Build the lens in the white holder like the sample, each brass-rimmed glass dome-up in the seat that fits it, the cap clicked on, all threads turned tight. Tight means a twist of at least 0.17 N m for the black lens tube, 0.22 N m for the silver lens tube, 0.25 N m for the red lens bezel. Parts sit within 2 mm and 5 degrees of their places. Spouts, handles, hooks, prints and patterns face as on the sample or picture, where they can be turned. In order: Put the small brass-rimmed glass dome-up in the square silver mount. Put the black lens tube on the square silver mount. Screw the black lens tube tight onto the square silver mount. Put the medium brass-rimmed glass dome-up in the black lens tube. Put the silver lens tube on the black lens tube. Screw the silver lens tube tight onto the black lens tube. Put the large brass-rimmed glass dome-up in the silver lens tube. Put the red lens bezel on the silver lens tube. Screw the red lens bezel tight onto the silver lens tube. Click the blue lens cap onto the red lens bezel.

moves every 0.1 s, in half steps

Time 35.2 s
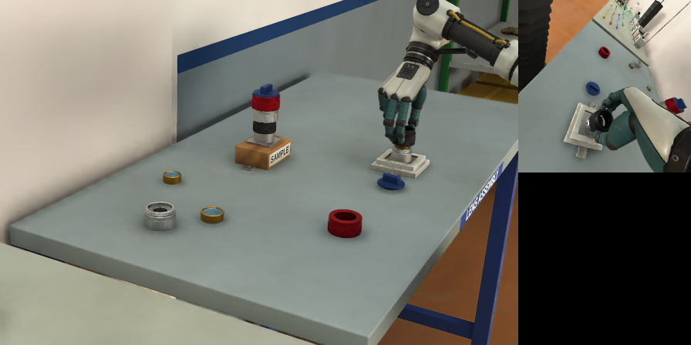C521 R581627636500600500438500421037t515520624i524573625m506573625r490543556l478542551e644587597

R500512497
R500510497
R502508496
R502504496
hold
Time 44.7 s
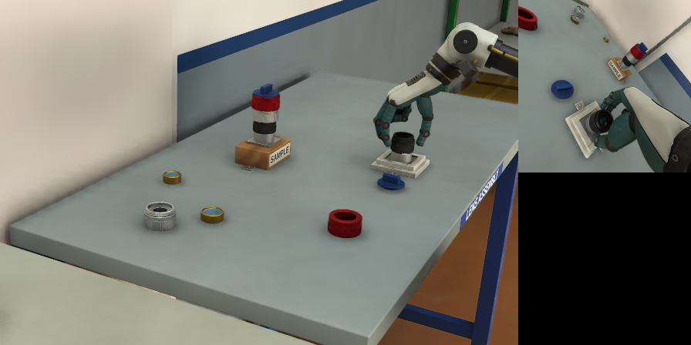C521 R581630635501600501401501490050t515514624i524579625m506579626r490541566l478539559e668593594

R499494499499402501500
R497496497499404501500
R497496497500418500500
R500496497500440500500t500508500i500492500m500491500
R502494496500466500500t501507500i499496500m500496499
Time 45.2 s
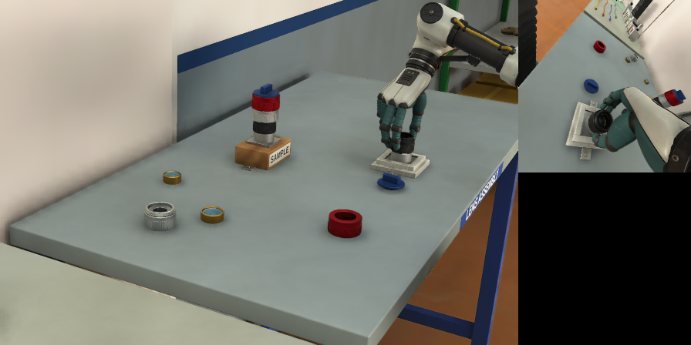C521 R580629635500600500434500425046t515516624i524577626m506577626r490541566l478539559e646588597

R503496497500492500500t500501500i500498500m500498500
R503498497501516499500t500508499i500495499m500495499
R503500497501540499500t502526493i499486497m499486496r500500498l501500498
R501500499501572499500t504541485i498479494m499479492r500500497
R501500499500594500500t506544482i497478494m499478491r500500497l501501497
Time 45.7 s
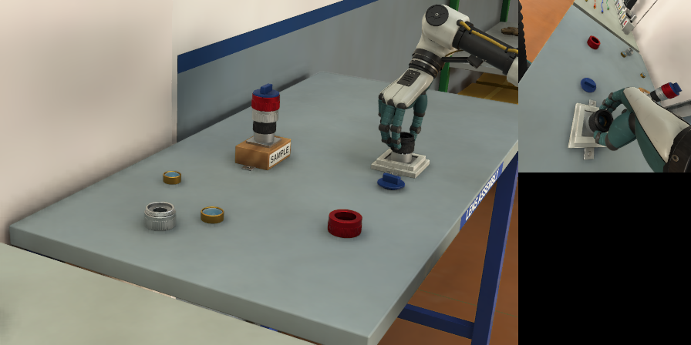C521 R581630636501600500419501442037t514520624i524573625m506573625r490541564l479539558e654590596

R502498496501598501500t505544481i497476493m500477491r500500497
R502498496501596501500r500500497l501500498
R500498497500594500500t506543482r500500497l500500498
R500498497500594500500t506539485i497479494m499479492r500500497l500500498
R499498496501598499500t506535487i497481495m499481493l500500498
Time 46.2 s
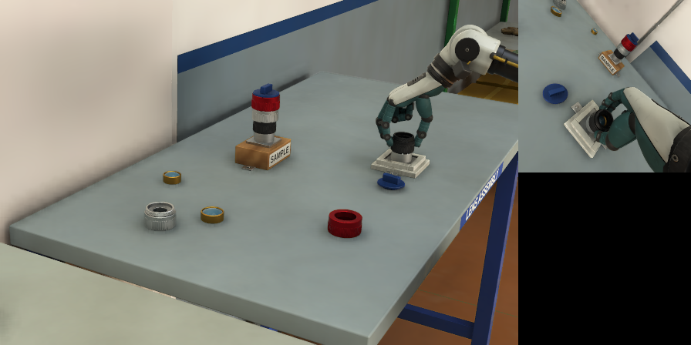C521 R581630635500600499403500523037t513521624i525573625m507573625r490540560l479540554e671596590

R497498497501602499500t506532490i497483496m499483495r500501497l500501498
R499498499501606499500t505529491i497484496m499484495l500501498
R499498499501608499500t505528492i497485497m500485496
R499498499501606499500t504527492m500486496r500501499l500501499
R499498499501604499500t503528492l500501499
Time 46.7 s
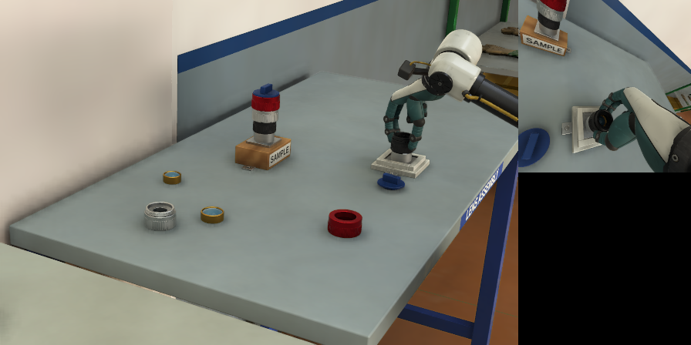C521 R581630635499600499459500591037t515520624i524573625m506572625r490542557l478541552e654610572

R500500497500606497500t503529491r499501499
R500498497500604497500t503532490i498484496m500485495r499501499
R497498497500582497500
R497498497500556497500i498483496m500484495
R500498497501528499500t504532490
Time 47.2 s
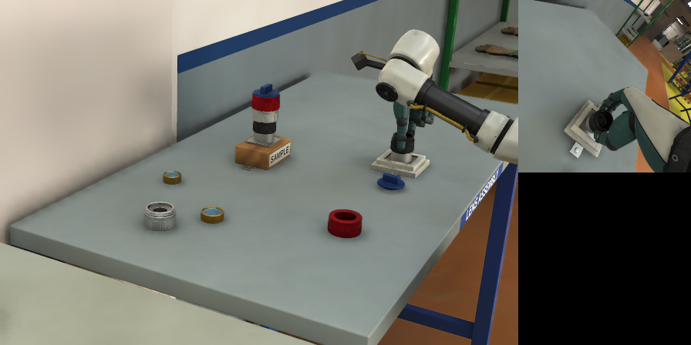C521 R581630635500600500535500594037t514520624i524572625m506572625r490543556l478542551e632608565

R500498497500510500500t505532490
Ri498484496
hold
hold
R500494497t502519496i498490498m500490497
R500492497500496500500t500503500i500498500m500498500
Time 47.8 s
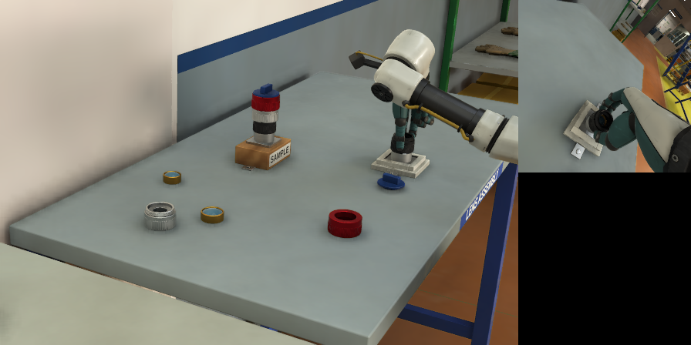C521 R581630635500600500539500592037t515520624i524573625m506572625r490543556l478542551e631608565

R499492499500490500500t500498500i500502500m500502500
R500494497500480500500t500497500i500504500m500504500
R500496497500450500500t500494500i500507500m500507500r500499501l500499501
R503496497500418500500t500495500i500505500m500506500r501497503l500500503
R504496499500400500500t500498500i500502500m500502500r500498506l500499504
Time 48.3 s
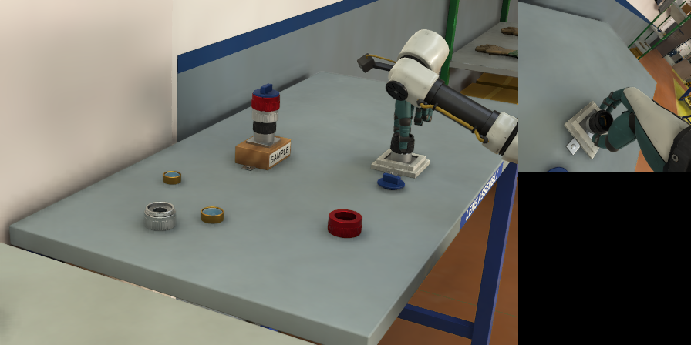C521 R580629635500600500505500600051t514513625i524579626m506579626r490541557l478541552e640610566

R503496497500398500500t501501500r500499504l501498506
R500496497500398500500r500500503
R500496497499394501500r500500502l500500502
R500496497499396501500t500501500r500500502l500500502
R500496497499398501500r500500502
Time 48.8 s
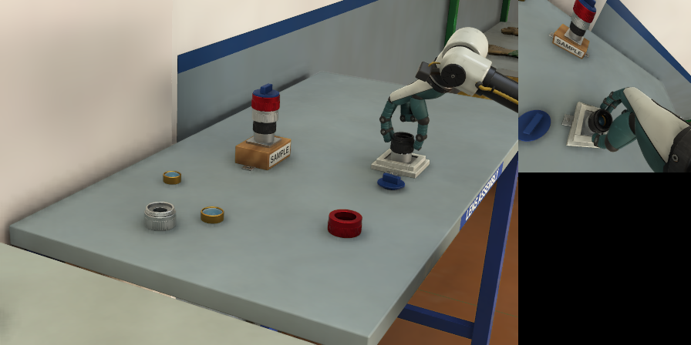C521 R581629635501600500423501564050t515514625i524579626m506579626r490540563l478540558e665605581

R500496497500400503500r500500502
R499496499499402501500r500500502
R499494499499406501500
R499494499499408501500
R500496500499404501500
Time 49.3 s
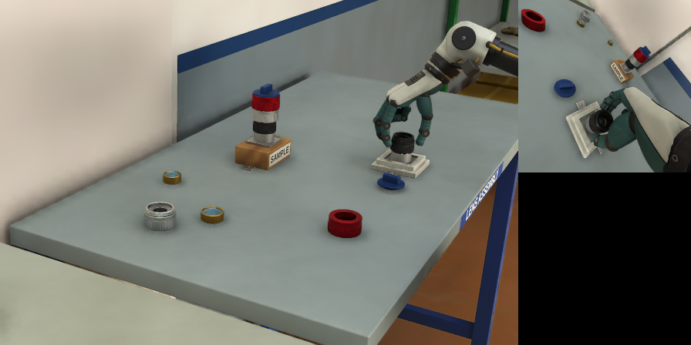C521 R581629635501600501401501484050t515514625i524579626m506579626r490540566l478540559e667592594

R499496499499400501500l501499500
R499496499499408501500
R500496497500424500500t500501500i500498500m500498500
R502496496500452500500t500511500i500489500m500494500
R502494496500478500500i500495500
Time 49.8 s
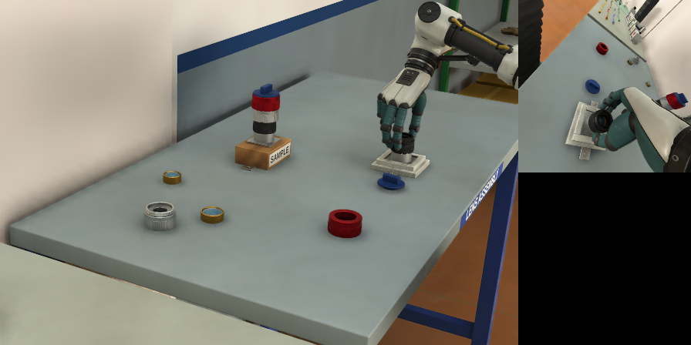C521 R580629635500600500434499425047t515515625i524578626m506578626r490540566l479539559e645588597

R503498497501502499500t500500499i500494500m501494500
R502506496501524499500t500502499i499496499m501498499
R501508499501552499500t501521495i498488497m500491497r500501499l500501499
R503504500500582500500t504539488i498482495m499484494r500500497l500500497
R503500500500598500500t506548481i497477493m499479492l501500497
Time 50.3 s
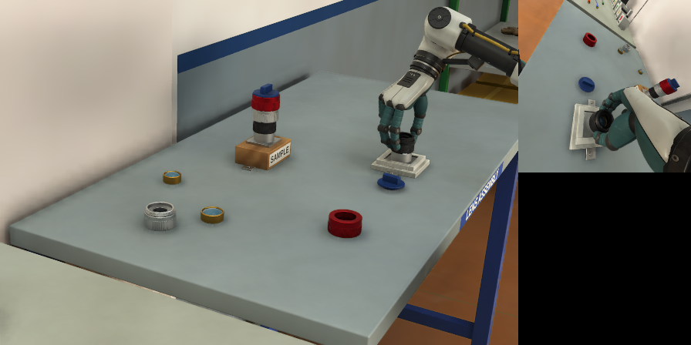C521 R581630636501600500415501447037t514520624i524572625m506573625r490540564l479539558e656591596

R503500497501598501500t506546481i497476493r500500497l501500497
R500500497501596501500r500500497
R500500497500596500500t507543482r500500497l500500498
R499500496500598500500t506538485i496479494m499481493r500500497l500500498
R497502497501602501500t506534488i497481495m499484494l500501498
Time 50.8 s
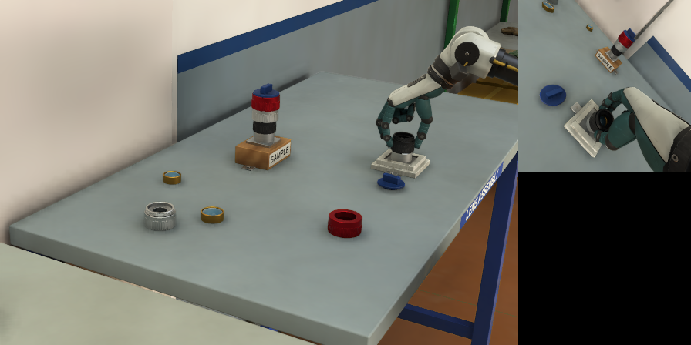C521 R581630635501600500404501529036t514521624i525572625m506573625r490540560l479539554e671598589

R499500499501606501500t505531490i497483496m500485495r500501498l500501498
R499500499501608499500t505529491i498484496m500487496r500501498l500501498
R499500499501612499500t504528492
R499500499501610499500t504527492i498485496m500488496r499501499l500501499
R500500497501608499500t504528492m500487496
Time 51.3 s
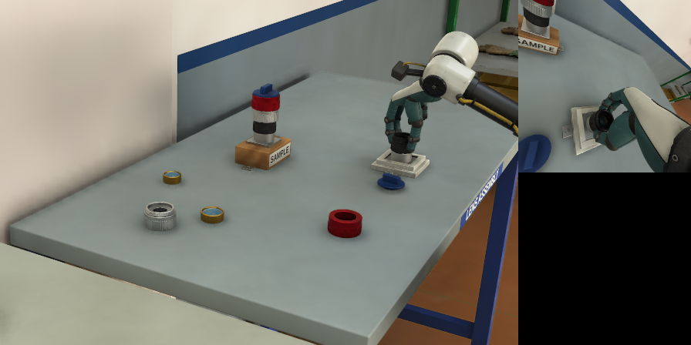C521 R581630635500600500469500595037t515520624i525572625m506573625r490541557l478541551e651611570

R500500497501584499500t504531491i497484496r500501499
R500500497501554499500t505534489i497482495m499485495r500502499
R500500497500526500500t505535488i497481495
R500500497500510500500m500484495
Rt505535488
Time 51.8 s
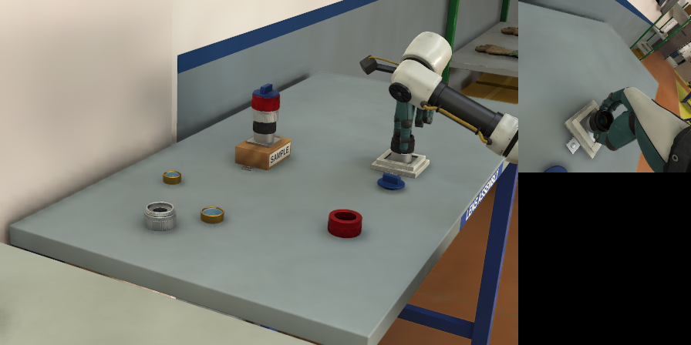C521 R581630635500600500512500599037t515520624i524572625m505573625r490543556l478541551e638610565

hold
hold
R499494499t503520495i499489498m500491497
R499488499500498500500t500502500i500499500m500499500
R501488499500492500500t500498500i500502500m500502500
R501490499500480500500t500497500i500504500m500504500
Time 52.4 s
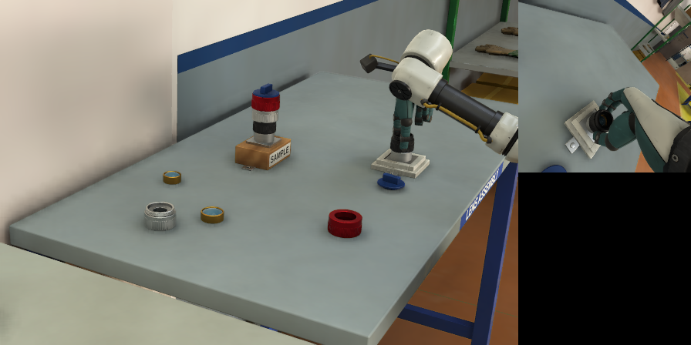C521 R581630635500600500508500600042t515518624i525575626m506575625r490543556l478541551e639610566

R501494499500446500500t500494500i499506500m500506500r500499502l500499502
R500496497500414500500i499504500r500497503
R503498497501396501500t500498500m500502500r500498506l501498505
R503496497501392501500r500499504l501499503
R500496497500392500500t500501500r500500503
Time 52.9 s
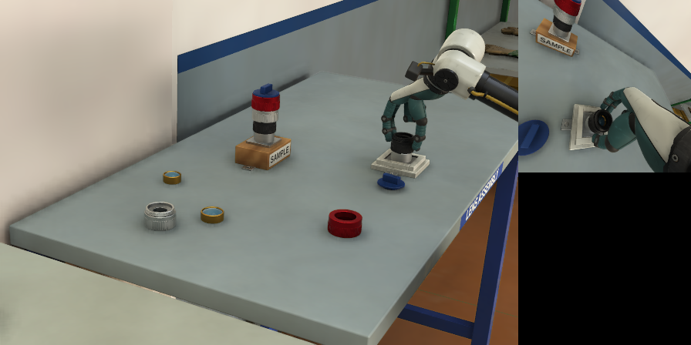C521 R581629636501600500434500575051t515514624i524579626m506580625r490540562l479539556e659608576

R499494496499394501500t500501500r500500502l500500502
R499494496499396501500r500500502
R500496497499398501500r500500502
R499496499500402503500r500500502l500500502
R500496500499406501500r500500502
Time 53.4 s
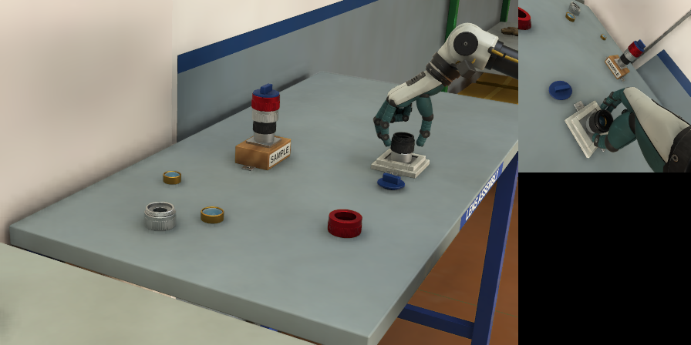C521 R581629635501600501400501495050t515514624i524579626m506580625r490540565l478539558e670594593

R500496500499406501500
R499496499499400501500l501500501
R497496497499406501500
R499494496500422500500
R500496494500446500500t500511500i500490500m501489500
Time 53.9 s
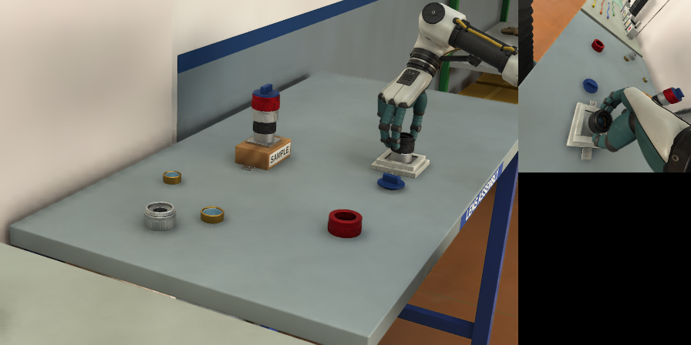C521 R580629635500600500432500426049t515515624i524579626m506579625r490540566l479539560e648589597

R502496496500472500500t501510499i500495499m500496499l500500499
R503498497500498500500t500499500i500497500m500497500l500499500
R503504497501520499500t501512498i499493499m500494499r500500499l500500499
R501506499501546499500t502529492i498484497m500485496r500500497l500501498
R501506499501572499500t505544483i498477494m499479492l501500497
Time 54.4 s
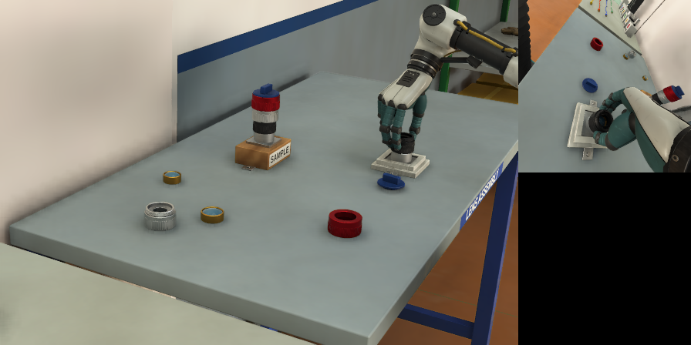C521 R580630635500600500427500432038t515519624i523573625m506572625r490540565l479539558e649589596

R504504499500592500500t505545482i498477493m499480492r500500497l501500497
R503502497500598500500i497476493m499479492r500500497
R500502497501588501500r500500497l500500498
R500502497501564501500t505542483i497477493m500480492r500500497l500500498
R500502497500538500500t504539485i498479494m501482493l500501498
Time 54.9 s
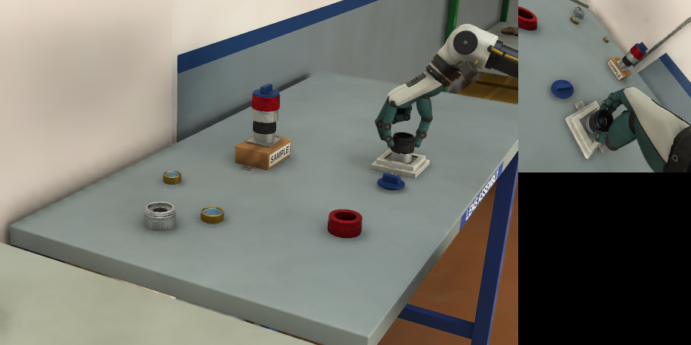C521 R581630635500600500400500501036t515521624i524573625m505572625r490540560l479539554e670594593

R499502499500516500500t504535488i498481495m501483494r500501497l500501498
Rt504533489i498482495m500484495l500501498
Rt504531490i497483496m500485495
Rt503530491i497484496m500486495r499501499l500501499
R500502497500504500500t503528492m500486496l500501499
R500502497499532499500t503529492r500501499
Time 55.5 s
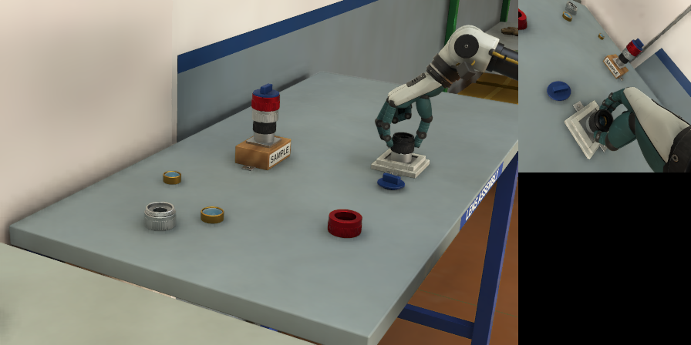C521 R581630635499600500400499505037t515520624i524573625m506572625r490541557l478541551e671594592

R500502497499564499500t504530491r500501499
R500502497501588499500t504532490i498483496m499485495r500502499
R500502497501602499500t504534489
R500502497500598500500t504535488i498481495m499484494
R500502497500582500500
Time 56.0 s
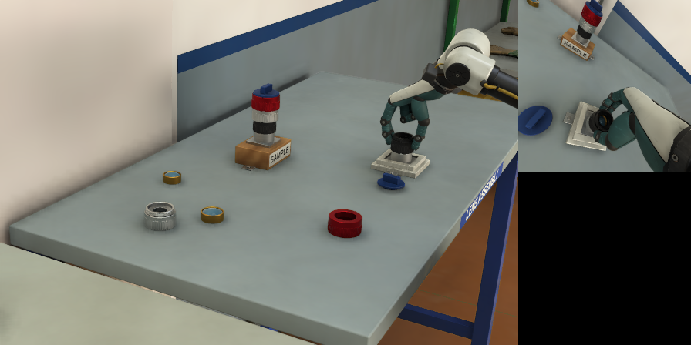C521 R581630635500600500429500570037t515520624i524573625m506572625r490543556l478542551e664606579

R500502497501552499500
hold
hold
hold
R500502497499534499500
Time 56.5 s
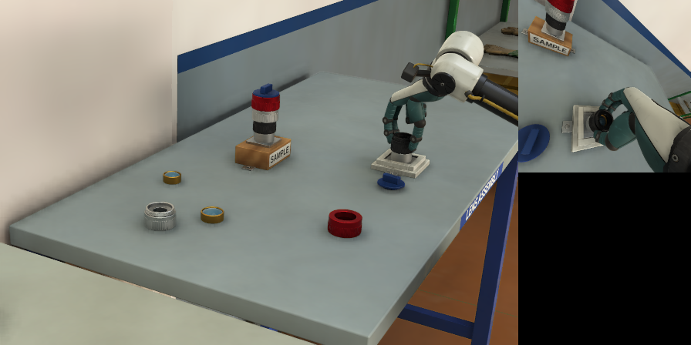C521 R581630635500600500446500584037t515521624i524573625m505572625r490543556l478542551e658609574

R499502499499570499500
R497502497500598500500
R497502497500606500500
R499502499501596499500t503534489i497482495
R499500499500578497500
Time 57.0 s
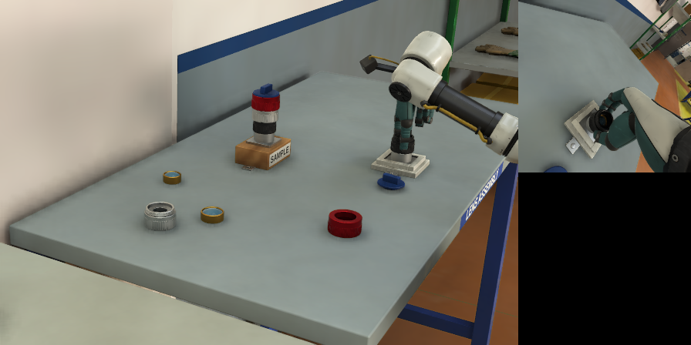C521 R581630635500600500519500598037t515520624i524572625m505572625r490543556l478542551e636610565

R500500497501546499500
R500500497500518500500
hold
Rt504535488i498481495
hold
R500498497t502518496i499490498m501492498
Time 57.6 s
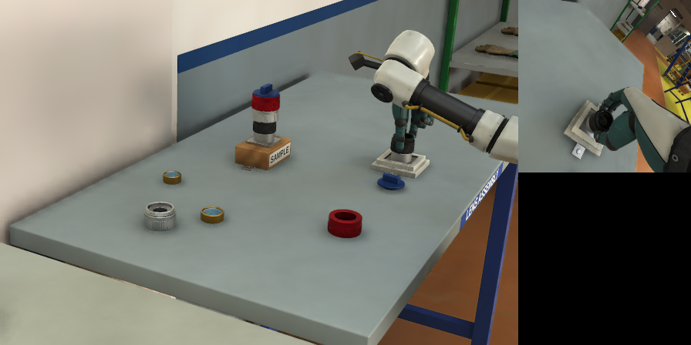C521 R581630635500600500539500592037t515520624i524573625m505572625r490543556l478542551e631608565

R500492497500498500500t500499500i499500500m500499500
R500490497500494500500t500498500i500502500m500502500
R500490497500488500500t500497500i500504500m499504500
R500492497500466500500t500494500i500506500m500507500r500499502l500499501
R501494499500432500500t500495500r500496504l501497503
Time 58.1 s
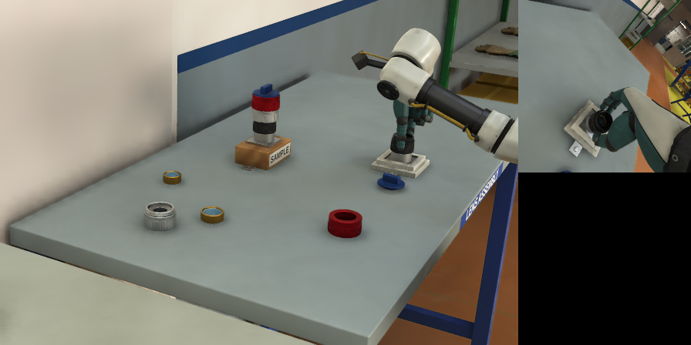C521 R580629635500600499521500598049t515514624i524578625m505578625r490542557l478541552e633609565

R504498499501408501500t500498500i500502500m501502500r500499505l501498505
R503496497501400501500t500501500r500499503
R500496497500396500500r500501504l500500502
R499496499500396500500r500501503l500500503
R500496497499396501500r500500503
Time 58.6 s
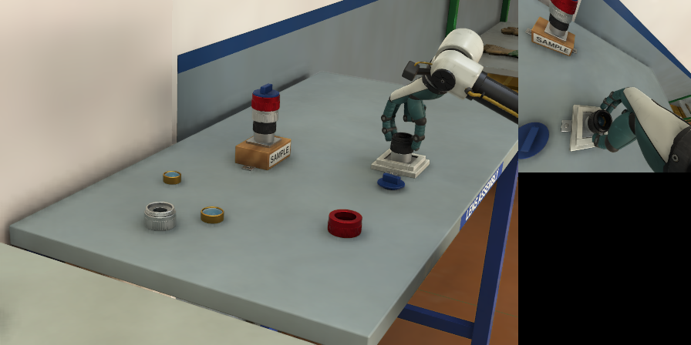C521 R581629636501600500436501577050t515514624i524579625m506579625r490542563l478539557e658609575

R500496497499396501500
R500496497499400501500r500499501l500500502
R500496497499402501500r500499501
R499496499499404501500r500499501
R499494499499406501500r500500501
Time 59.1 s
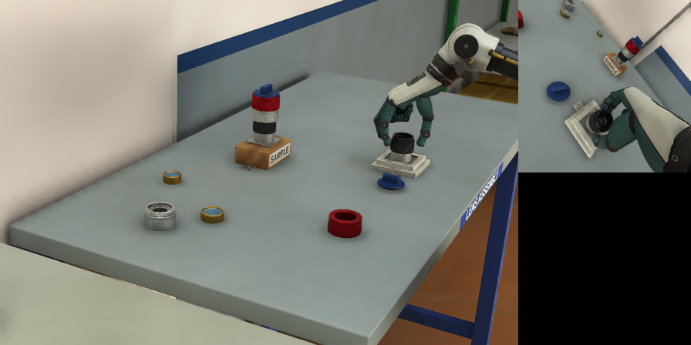C521 R581630635501600501400501499050t515514624i524579625m506579625r490540565l478539560e670595592

R499494499499406501500l501500500
R500496500499402501500
R499496499499402501500
R499496499499416501500
R499496496500438500500t500507500i500493500m500493500
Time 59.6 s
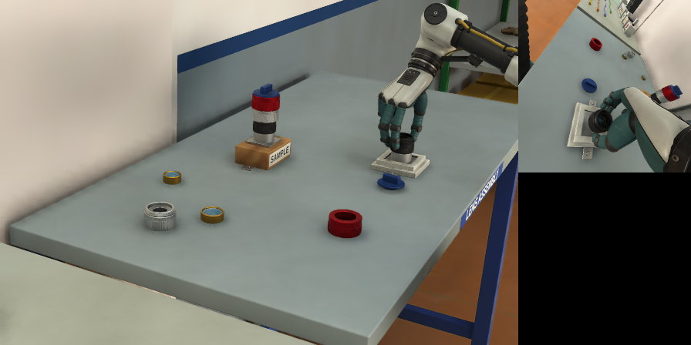C521 R580629636500600500430500428049t515514624i524579625m506579625r490540566l479539560e650589597

R502496496500464500500t501506500i500497500m500498500
R503496497500490500500t502521497i499490499m500491498r500500498l500500498
R503502497500514500500t500499500i500495500m500495500r499500500l500500499
R502506496501538499500t500505499i500497499m500497499
R503506497501566499500t502523494i499489498m500490497r500500499l500500499
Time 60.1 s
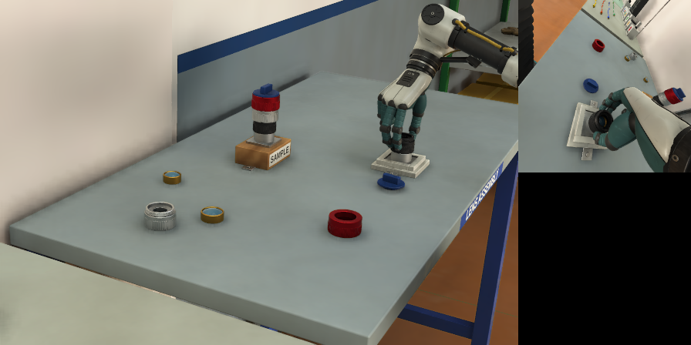C521 R580630635500600500425500434039t514519624i524573625m506573625r490540565l479539559e648589596

R503504500501586499500t505541485i498482495m500484494r500500497l501500497
R501502499500596500500t506545482i497479494m500481493
R500500497500592503500t506544481i497477493m499479492r500500497l501501497
R499500496500570503500r500500497
R499500496501546501500l500500498
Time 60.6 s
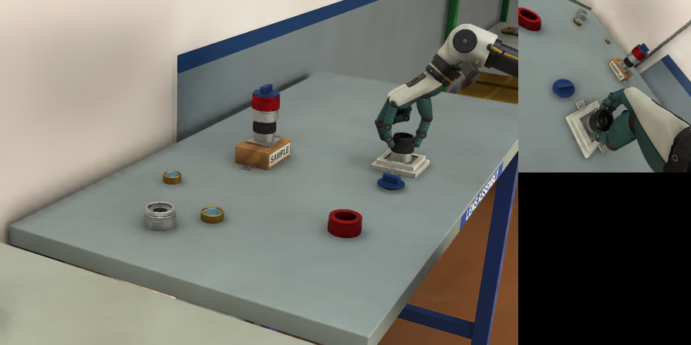C521 R581630635500600500400500499036t515522624i525573625m505573624r490540561l479540555e669593594

R497500497500522500500t506542483m500479493r500501497l500500498
R497500497500508500500t505540484i497479494m501481493l500500498
Rt505537486i497480495m501482494r500501497l500501498
Rt505535488i497482496m500484495r500501498
Rt504532489i497483496m500485495l500501499
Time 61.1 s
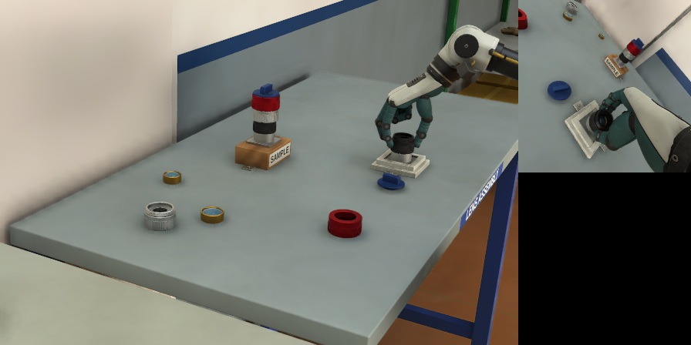C521 R581630635500600500400500505036t515521624i524573625m506573625r490542557l478541552e670594592

R500502497500522500500t504531490i497484496r500501499l500501499
R500502497500554500500t504530491m500486496r500501499
R500502497500582500500t504529491
R499502496500600500500t504531490
R497502497500600500500t504533489i498482496m500485495
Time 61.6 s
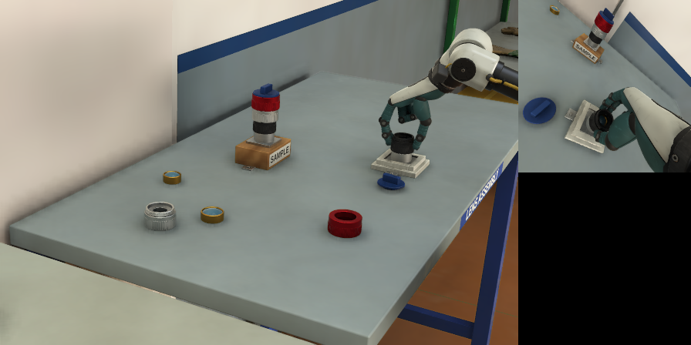C521 R581630635500600500420500560037t514521624i524573625m506573625r490542556l478542551e669602584

R497500497500588500500t505536487i498481495m500483494
R499500499501562499500t506537487i497481495m500482494
R500500500501532499500t508536487
Rt510536487i497482495m499482494
Rt511534489i497483496m499483495
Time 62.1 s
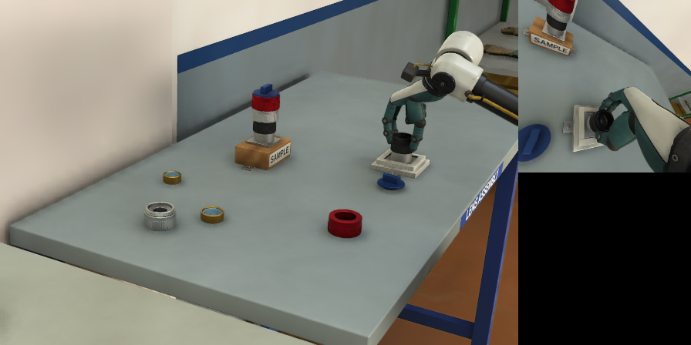C521 R581630635500600500446500584036t512521624i525572625m506573625r490542556l478542551e658609574

hold
R500500500500508500500t510532490i497484496m499485495
R499502499500536500500t509531490
R499502499500568500500i497485496
R500502500500596497500
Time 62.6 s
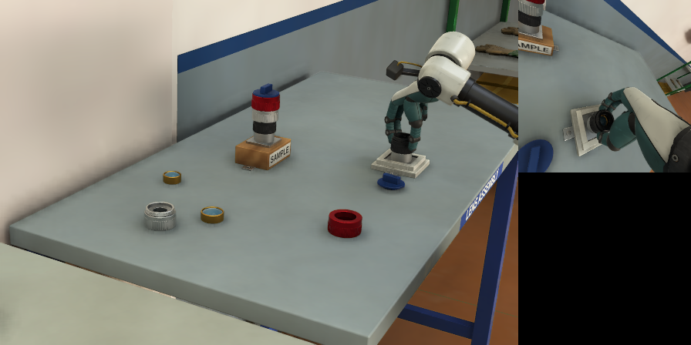C521 R581630635500600500474500597035t507522623i525572625m506573625r490542556l478542551e651611570

R501500499500608497500t516530491
R499500499501600499500t519529491m500487496
R494498497503580500500t523527492m500490497
R492498497501548501500t524524493m500493498
Rt522520495i497484496m500497499
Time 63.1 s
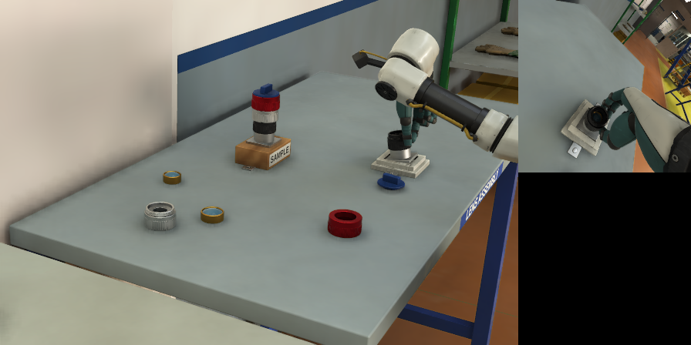C521 R582629635500600500538500593023t509530621i524573625m506563622r490542556l478542551e632608565

R490508501500506500500t508513498i498488498
Rt508515497i498485497m500497499
R490510501t508513498i498486498m500497500
Rt509512498i499487498m500498500
Rt509506500i499491499m501502501r500500501l500499501
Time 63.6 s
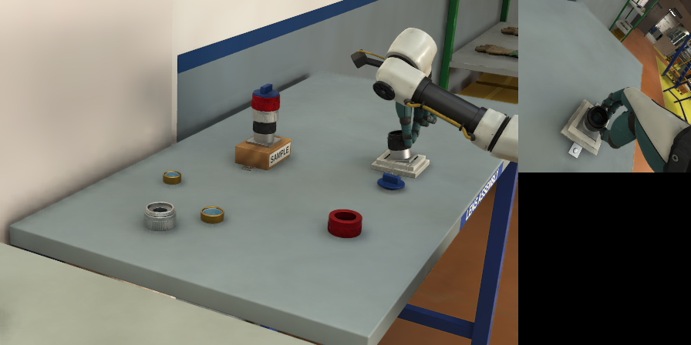C521 R582629635501600500539500592023t506530622i524573626m505563623r490542556l478542551e631607565

Rt509493502i499500499m501511502r500498506l501497503
Rt508483502i499507499m501517502r500498505l501498507
Rt509482502i500508499m500515501r500499507l501499505
Rt506486501i500507500m500508501
Rt502495500i500503500r500500504l500500502
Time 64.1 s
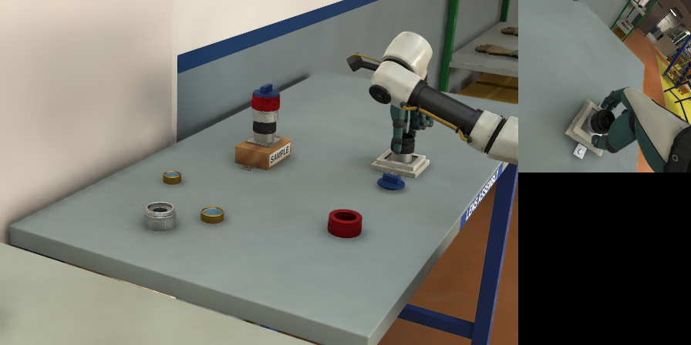C521 R580631636500600499539500592056t516510624i524582625m506581625r490540565l479539557e631608565

Rt501500500
Rt499502500i500499500l500500502
R501486499
R501474499
R501452499503500503500
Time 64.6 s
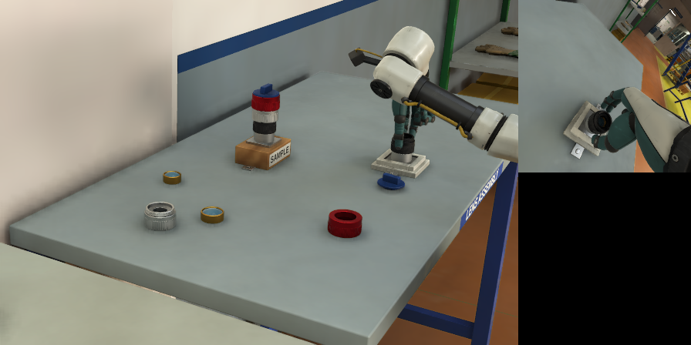C521 R581628635500600500539500592055t515512624i524582625m506582626r490540566l479539560e630607565

R502432496504498507500
R502408496508496517500
R499394496513494532500
R478398496516492542500
R453412496517492546500
